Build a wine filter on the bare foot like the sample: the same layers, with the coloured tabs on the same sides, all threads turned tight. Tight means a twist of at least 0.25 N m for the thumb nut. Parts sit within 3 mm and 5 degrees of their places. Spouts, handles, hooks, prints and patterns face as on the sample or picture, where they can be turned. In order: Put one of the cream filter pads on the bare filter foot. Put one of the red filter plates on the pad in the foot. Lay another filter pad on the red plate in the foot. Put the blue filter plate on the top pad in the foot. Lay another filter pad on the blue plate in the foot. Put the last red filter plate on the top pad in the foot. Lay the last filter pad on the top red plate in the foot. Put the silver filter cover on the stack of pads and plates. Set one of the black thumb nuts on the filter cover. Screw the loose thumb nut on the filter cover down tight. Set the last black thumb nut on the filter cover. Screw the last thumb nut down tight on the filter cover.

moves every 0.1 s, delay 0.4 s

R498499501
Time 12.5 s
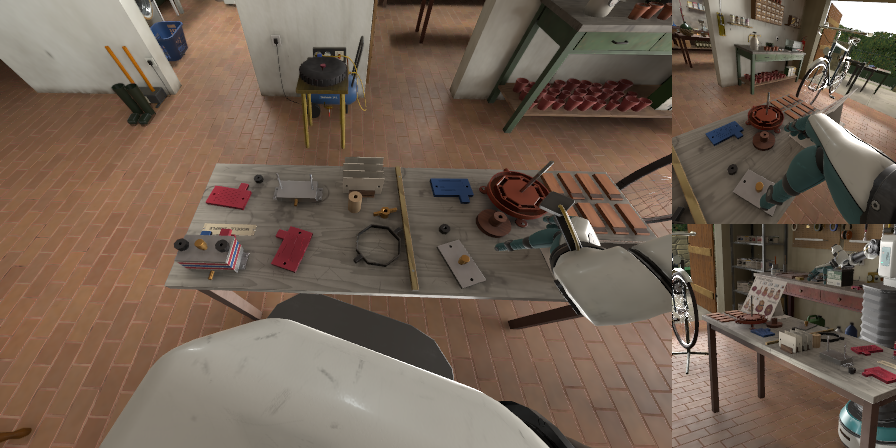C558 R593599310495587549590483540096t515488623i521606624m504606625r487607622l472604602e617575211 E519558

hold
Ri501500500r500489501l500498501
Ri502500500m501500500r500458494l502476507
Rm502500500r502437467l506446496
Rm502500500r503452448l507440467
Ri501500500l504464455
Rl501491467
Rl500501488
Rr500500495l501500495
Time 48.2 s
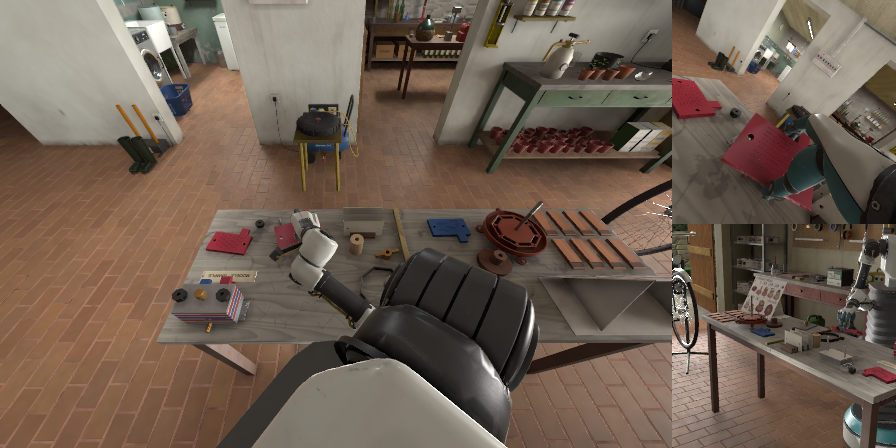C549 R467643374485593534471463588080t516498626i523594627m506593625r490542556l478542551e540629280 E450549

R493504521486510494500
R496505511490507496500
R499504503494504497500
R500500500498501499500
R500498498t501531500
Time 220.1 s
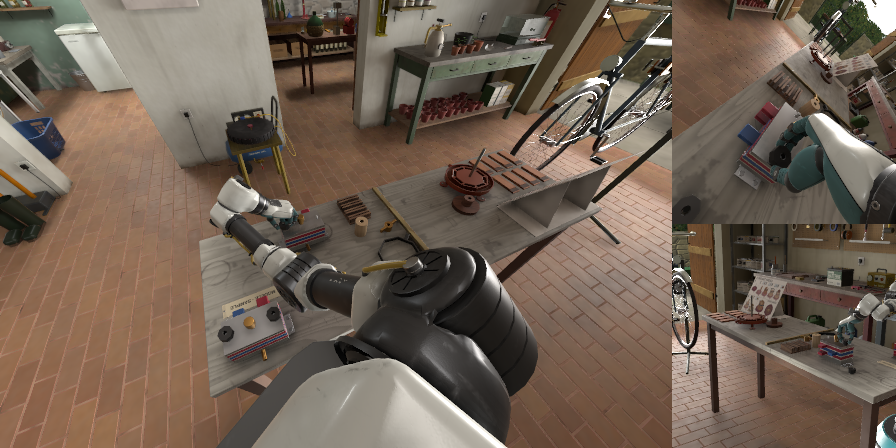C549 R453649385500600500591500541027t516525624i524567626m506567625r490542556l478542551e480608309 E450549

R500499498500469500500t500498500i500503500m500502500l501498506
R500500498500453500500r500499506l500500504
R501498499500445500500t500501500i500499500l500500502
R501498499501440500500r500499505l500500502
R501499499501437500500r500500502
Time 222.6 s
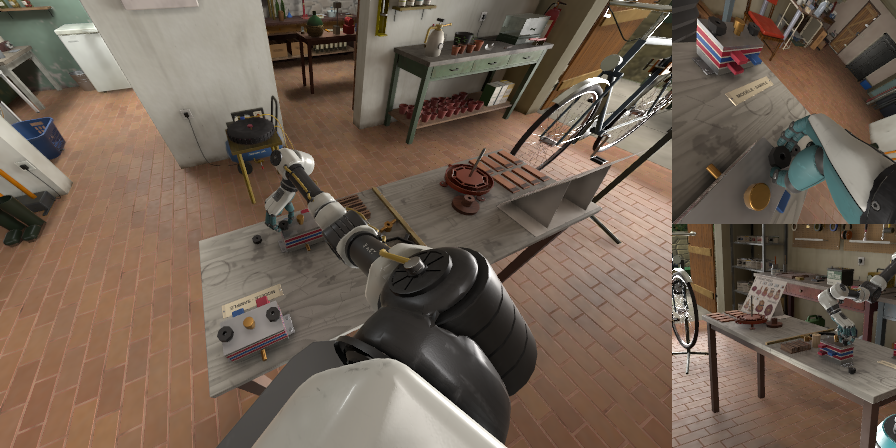C549 R452649385500600500426500433031t515524624i523570625m506570625r490540566l479539560e505600333 E450549

Rt503536485i498484495m499485493r500500497l501500497
Rt503534486r500500497
R500497498501508500500t503534486i498483495m500483493r500500497l501501498
R500497498501521500500r500500497l500500498
R500497498500531500500r500500497l500500498
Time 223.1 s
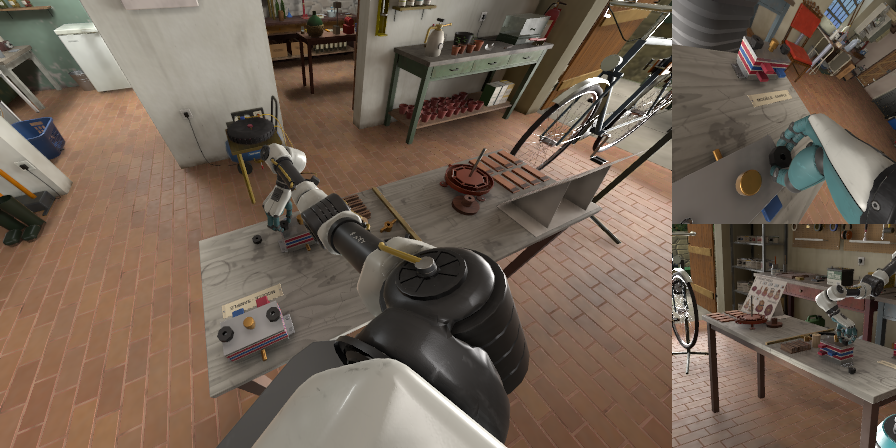C549 R452649385500600500445500416026t516526624i523567625m506567625r490540564l479539557e494590336 E450549

R500498498500536500500r500500497l500500498
R500498498500543500500
R500498498501551500500t503534486i498484495r500501498l500501498
R500498498500557501500
R500498498500558501500
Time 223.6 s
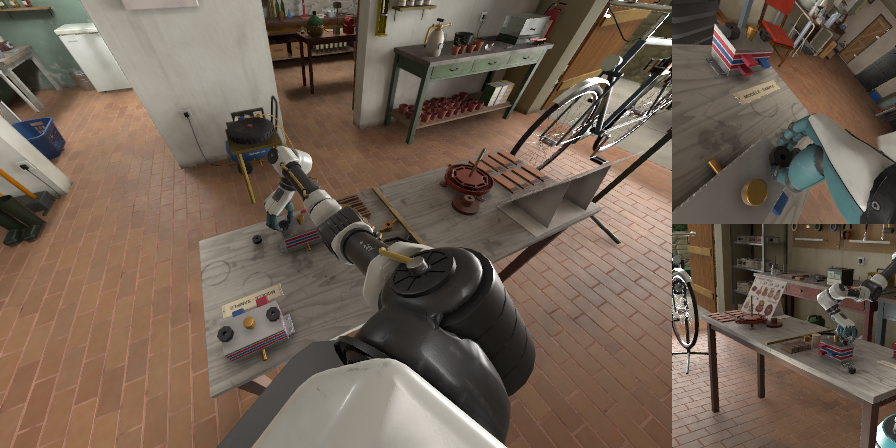C549 R452649385501600500425500434026t515526624i524567625m507567625r490540560l479539554e502598334 E450549

R500498498500559501500r499501499l500501499
R499498498501559500500
R499498499500560500500
R500498499500561500500t506534486r500502499
R500498499500562500500
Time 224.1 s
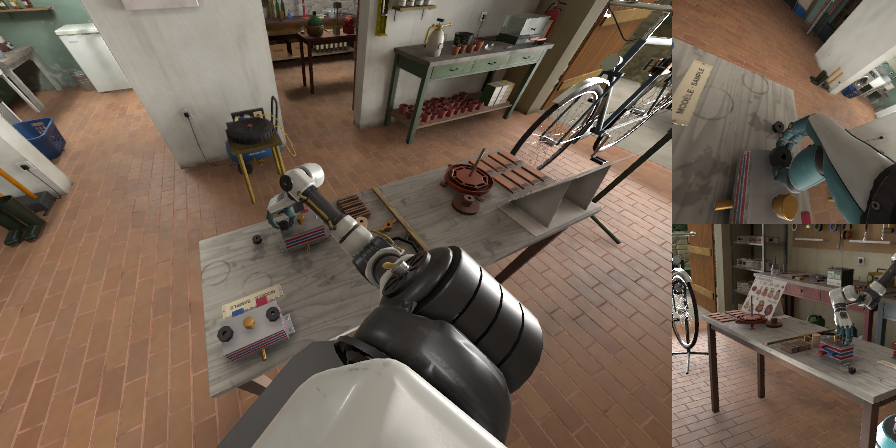C549 R452649385500600500401500512026t514527624i524566625m507568625r491541557l479541552e522612324 E450549

R500498499500563499500
R500498499500563499500
R501498499500563498500t508534486m498481492
R501498499500565498500
R501498499500565499500
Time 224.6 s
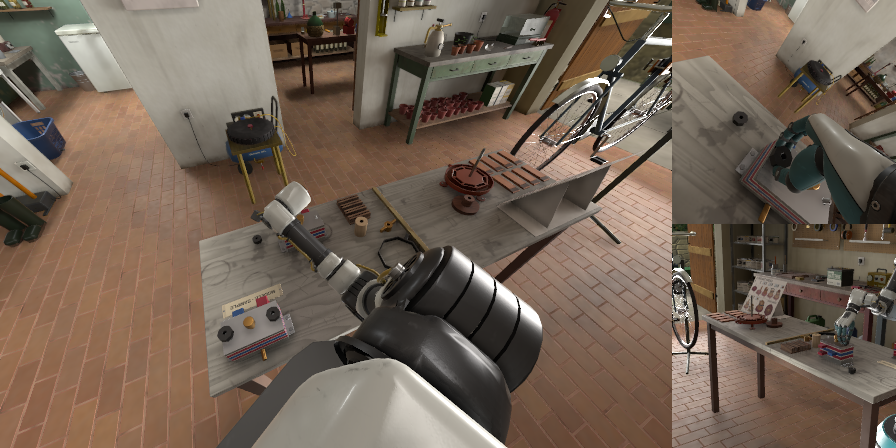C549 R452649385499600500454500589025t513527624i525566625m507568625r490543556l478541551e516623307 E450549

R501498498500564499500t509534486
R502498498500564500500
R502497498500562499500t506520494i498492497m499489496
R502497497500557500500t501502500i500499500m500499500
R502498496499551500500t504497500i499503500m500501500
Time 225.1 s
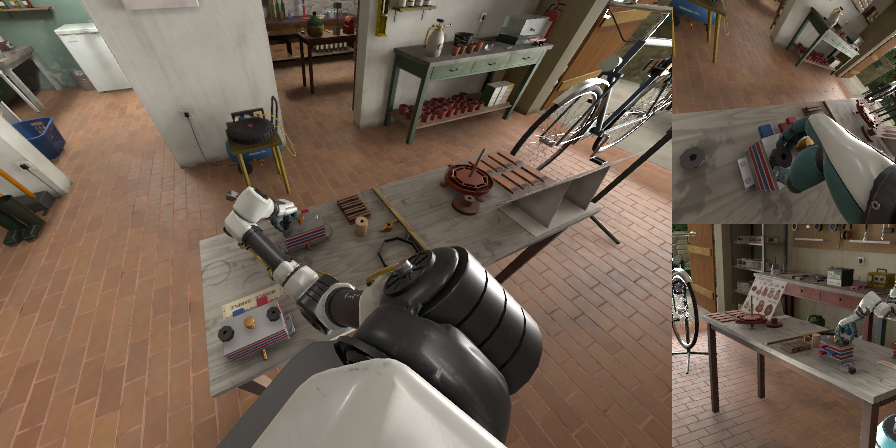C549 R452649386499600500551500586025t512527624i525566625m506569625r490543556l478541551e492619302 E450549

R502497496499536501500t507495501i499505500m500503500
R501497498499518500500t508491501i499507500m500507500r500499502l500499501
R501498499500505500500t508492501i499508501m500504500r500497503l500499503
R500498499500500500500t506496501i499504501m500501500r500498506
Rt502500500i499500500r500499504l501499505
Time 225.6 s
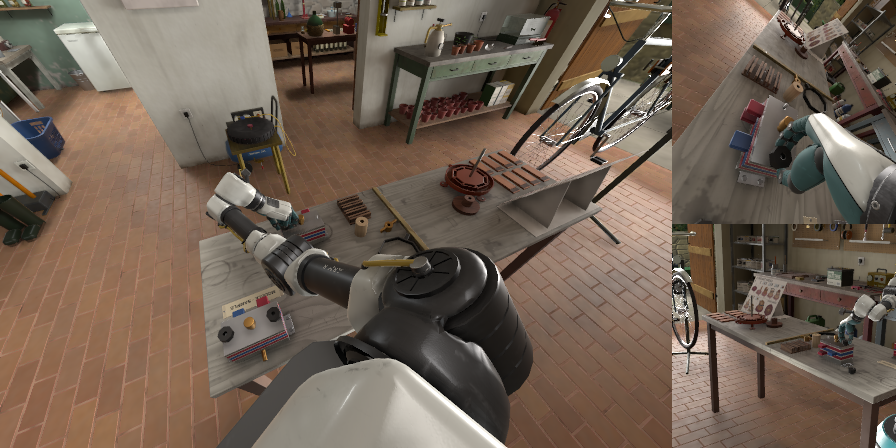C549 R453649385500600501598500519026t506527623i526567625m507569625r490543556l478541551e476600314 E450549

R500498499500498500500t500502500r500500503
R500498498500486500500i500499500r500500502l500500503
R500499498500470500500r500500502l500500502
R500499498500456500500r500500502
R501498498500447500500r500500502
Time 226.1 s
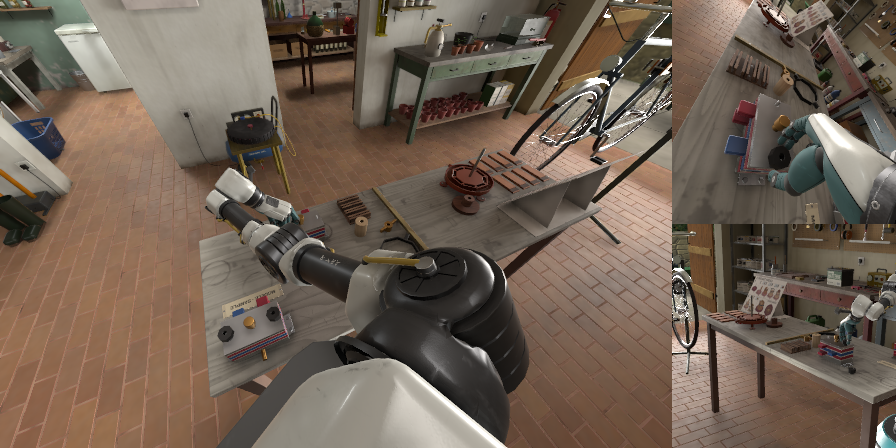C549 R453649385500600500600500504041t516518624i524574625m507574625r490540562l479540556e473594318 E450549

R501498498500441500500r500500502l500500501
R501499499500437500500
R501499500500436500500
R501498500500436500500
R500498499501436501500
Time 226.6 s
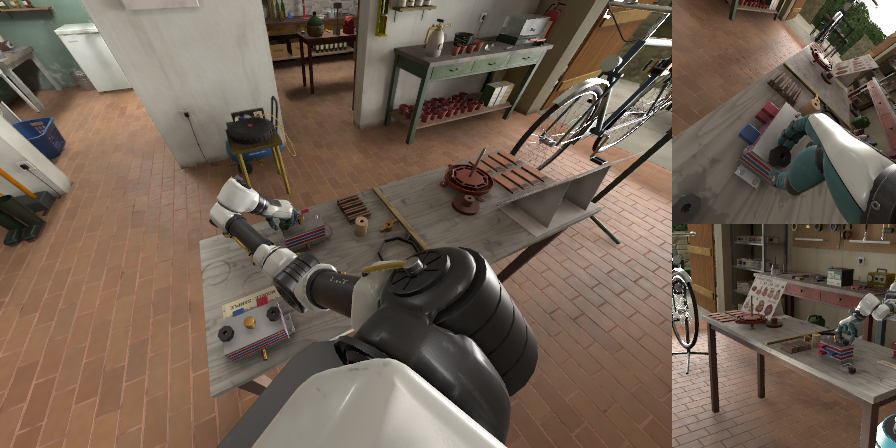C549 R452649385500600500581500559038t515519624i524574625m506572625r490540565l478540559e480608310 E450549

R500498498500436501500
R500498498500436501500
R500498499500438500500
R499499499500440501500
R499499499499440501500
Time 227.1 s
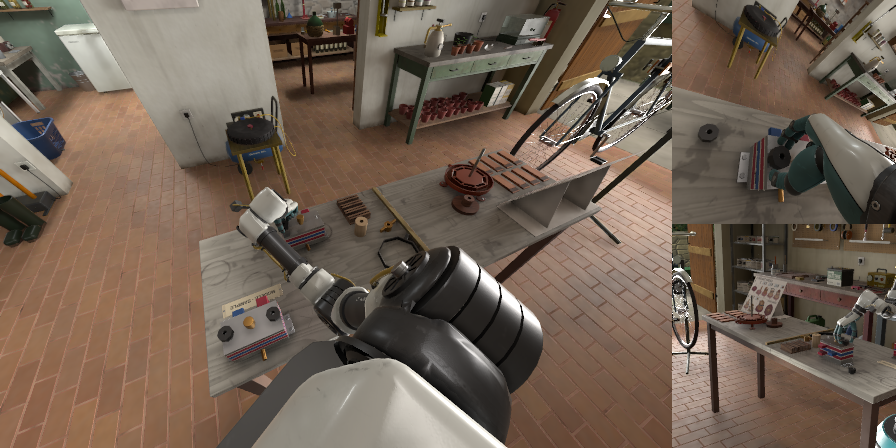C549 R452649386500600500492500600039t515519624i524574625m507574625r490540566l478540559e501623301 E450549

R500498499499440500500
R500497499499440500500
R500498499499442500500
R499498499498442501500
R500498500499443501500t500501500i500499500m500499500
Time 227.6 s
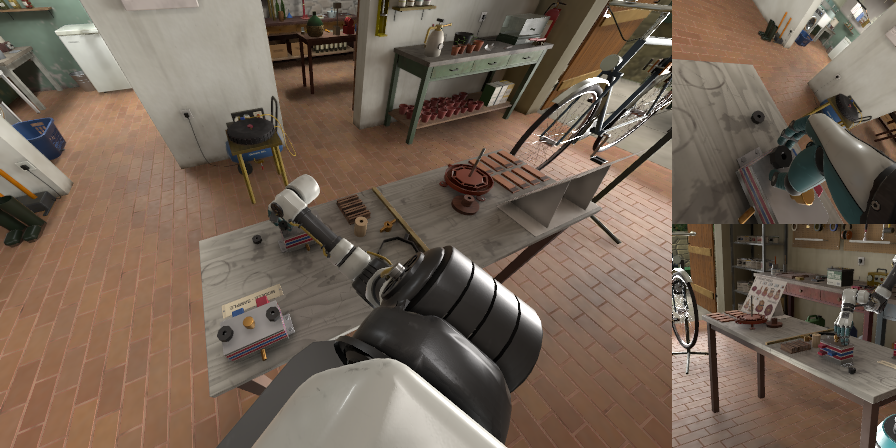C549 R452649385501600501412500547039t515519624i524574625m507574625r490540566l478540559e522620313 E450549

R499497499499448501500t500505500i500495500m500495500
R500497499500456500500i500495500
R500497498500461500500t500504500i500495500m500495500
R501497498500466500500t499504500i500495500m500495500
R501497497500477500500t499505499i499496499m500497499
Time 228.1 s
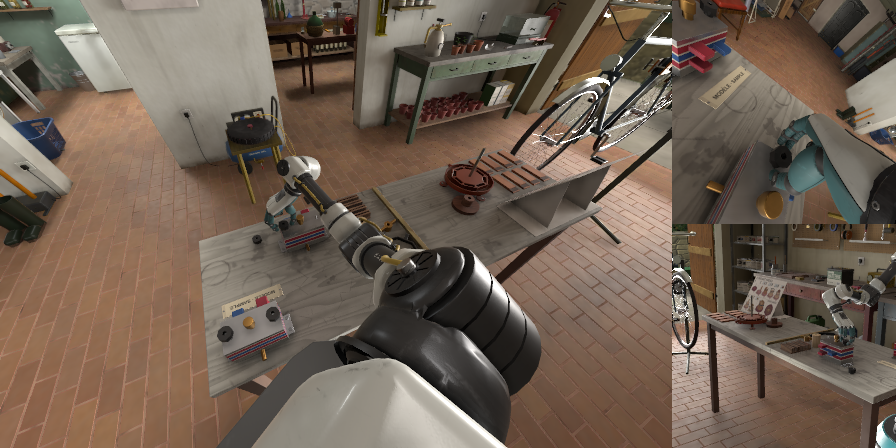C549 R452649385500600501410501457038t515520624i524573625m507573625r490540566l478540559e514607329 E450549

Rt500519495i499490497m499492497r500500498l501500498
Rt501532488i498485495m499487494r500500497
Rt501535486i498483494m500485493r500500497l501500497
Rt501535486i498482494m500483493r500500497
R500497498500507499500t500534486r500500497l500500498
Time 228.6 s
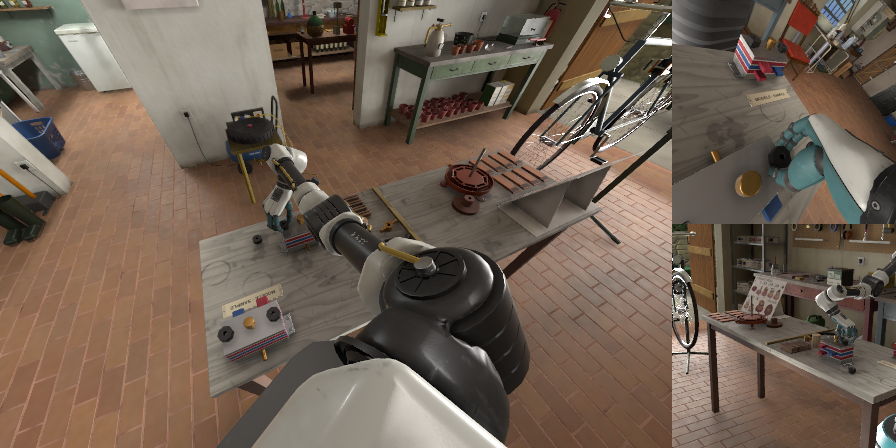C549 R452649385500600500444500417029t517524624i524568626m506567625r490540566l478540559e495591336 E450549

R500497498500519500500r500500497l500500498
R501497498500529500500r500500497l500501498
R501497498501535500500t501533487i497484495m500484493r500501497l500501498
R500497499501543500500t505534486i497484495m499482492l500501498
R499497500501550500500t509534486m498480492r500501498l500501498
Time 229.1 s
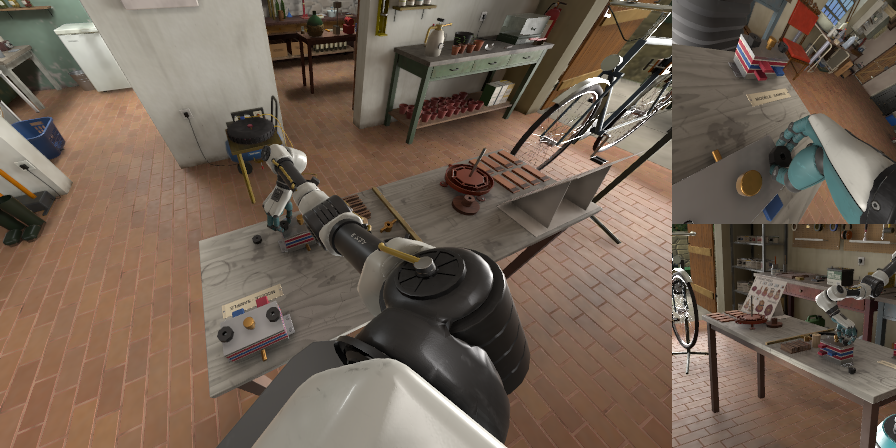C549 R452649385501600500441500420025t517526624i524567625m506567625r490540561l479540555e495591335 E450549

R498497501501556501500t514534486m498479491l500501498
R498497502501558501500t519533487m499478491r499501499
R499496503502553501500t524533487
R500499500500485500500t530533487i496491496r500501499
Rt535532487m496478490r500502499
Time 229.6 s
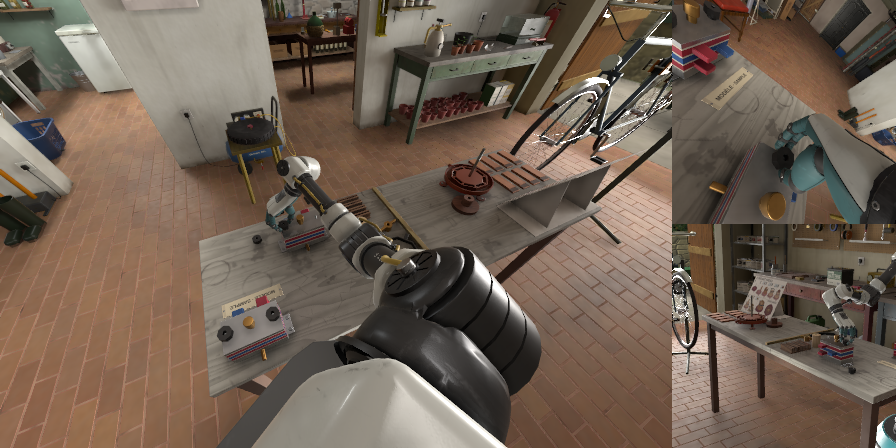C549 R452649384501600499404501472022t501529622i526563624m507569625r490541557l478541552e514607329 E450549

hold
hold
R499499499501501499500i497487495m497478491
Rt517522494i498492497m498486495
R499498500t503504500i499498500m500497500
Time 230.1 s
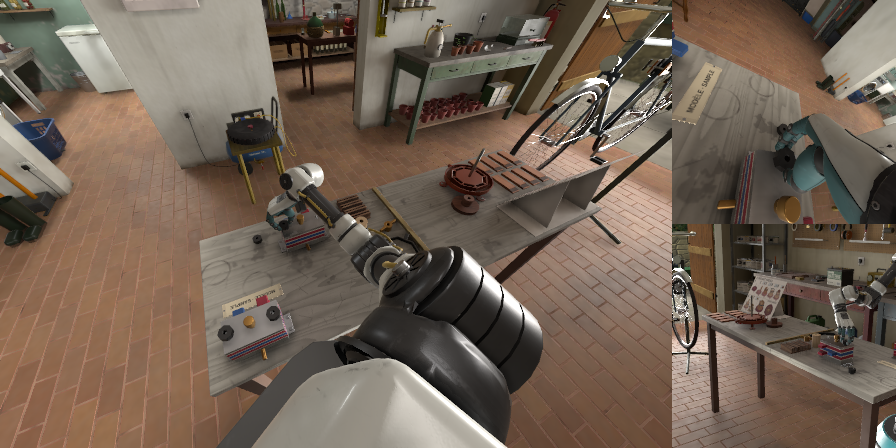C549 R452650384501600498400501497019t497530621i524560624m509568625r490543556l478542551e521612325 E450549

Rt500498500i500502500m501502500
R500497500t501497500i500504500m501504500
Rt505491500i500509500m501508499r500499501l500499501
R501495499t511485502i500517501m500511500r500500503
R501494498t512489502i499511501m499505500r500499504l501498505
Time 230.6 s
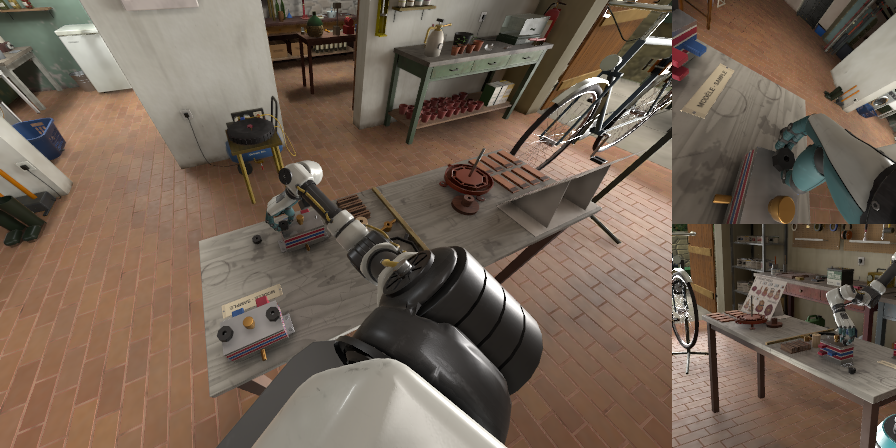C549 R452649384501600499401501484023t499528622i525562624m507569625r490543556l478542551e519610326 E450549

R500491498t509496502r500497505l501499503
R500489498t505501501r500498506l501499505
R500487499t503502500
R500488499m499500500r500500502l500500504
Rr500500502l500500502
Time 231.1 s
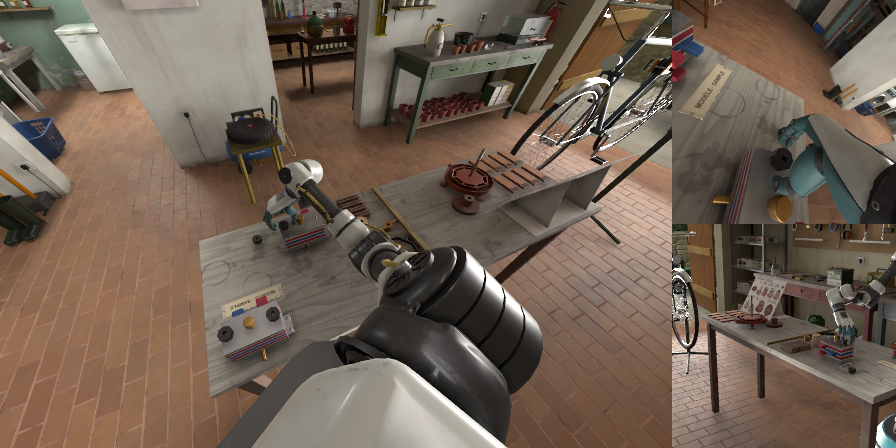C549 R452648384501600499401501486050t510513624i524578625m507579625r490542560l478540554e520610326 E450549

Rt501500500
hold
hold
hold
hold
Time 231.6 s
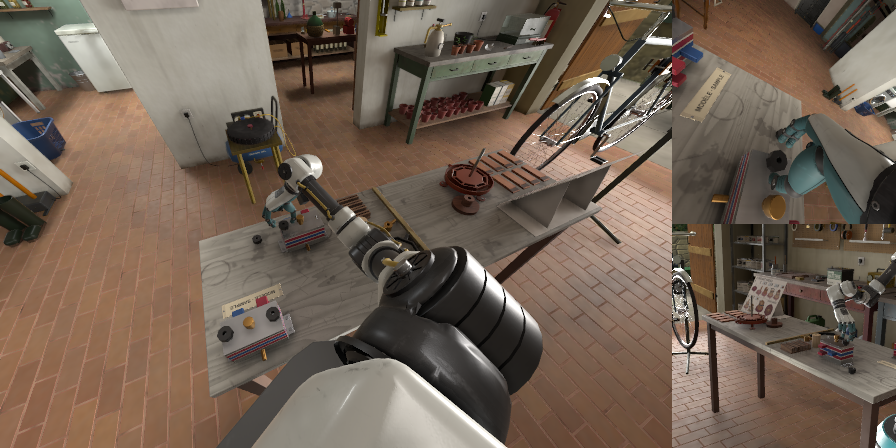C549 R452644384501600499401501486048t514515624i524578625m506579625r490540565l479539559e520609327 E450549

R500498499
hold
hold
R500499499
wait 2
R499491498503502501500
R497485497505505503500t500498500i500502500m500502500
R492482496510512506500
R487484495513518509500
R479487494514524513500
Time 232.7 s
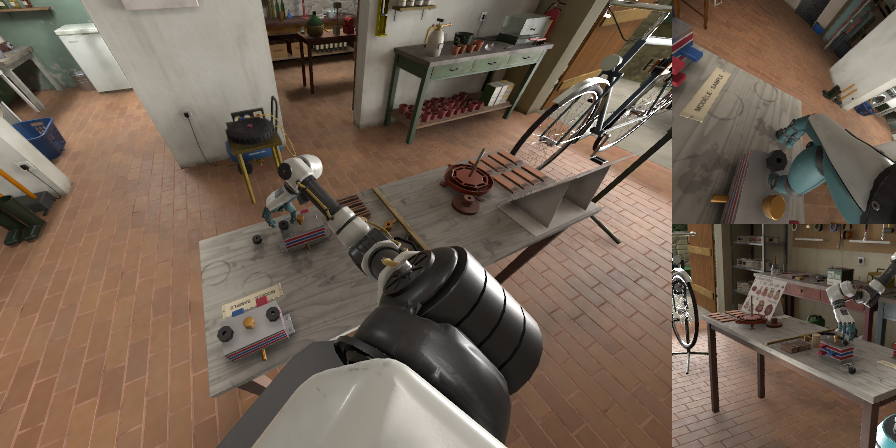C549 R452644384501600499401501486048t515515624i524578625m506579625r490540566l479539559e520609327 E450549

R473491494513527516500
R470497495510529518500
R469503496507530519500
R469511499502530519500
R470519502497530517500
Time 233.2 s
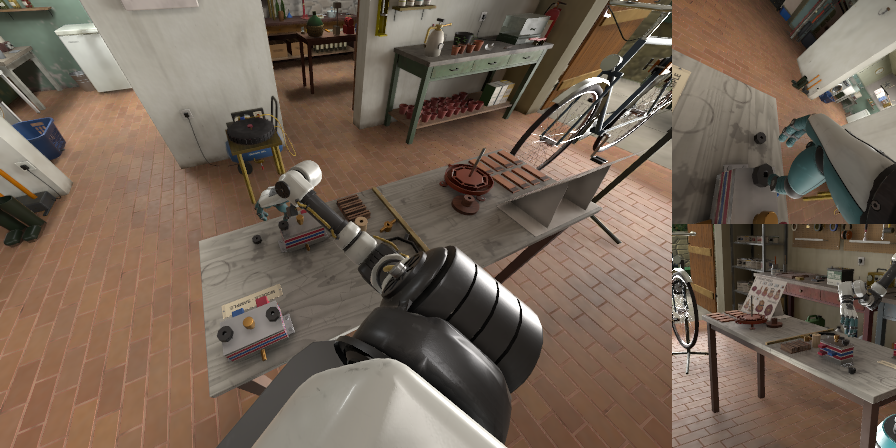C549 R446638384490598517401488511052t515513624i524580625m506580625r490540566l479539559e525615320 E450549

R473527505492531512500
R475532507488531507500
R477536509484529500500
R480538510482527494500
R484537510481522489500
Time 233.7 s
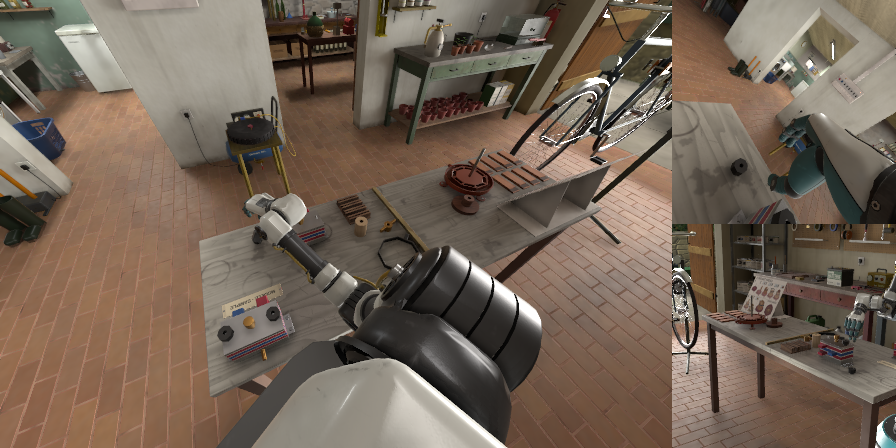C549 R433641384475592530422462549052t515513624i524580625m506580625r490540566l479539559e514626301 E450549

R488533508483517488500
R493526506486511489500
R496519503490506491500
R499510500494502494500
R500503499
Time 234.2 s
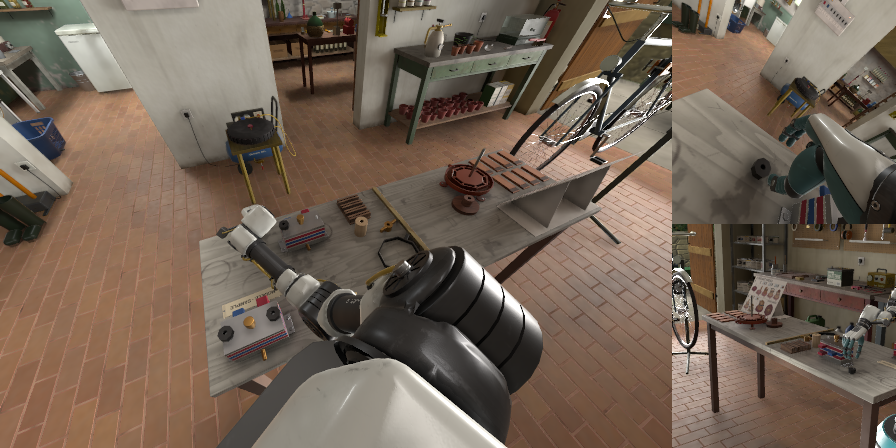C549 R423660389490599513454484588052t515513624i524580625m506580625r490540566l479539559e493621299 E450549

hold
hold
hold
R500499498
R501501498
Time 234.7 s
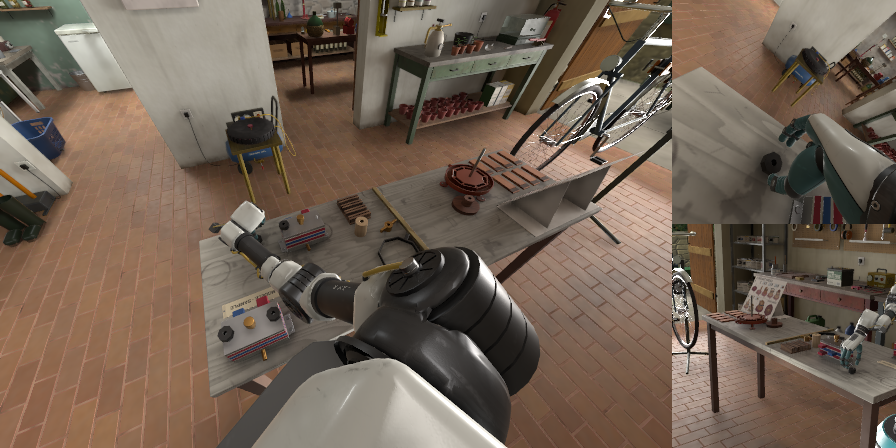C549 R422667389501600501460500592052t515513624i524580625m506580625r490540566l479539559e483612306 E450549

R501503497
R501504498
R500504498
R500504498
R500504498
R501504498
R500504499t500503500i500499500m500499500
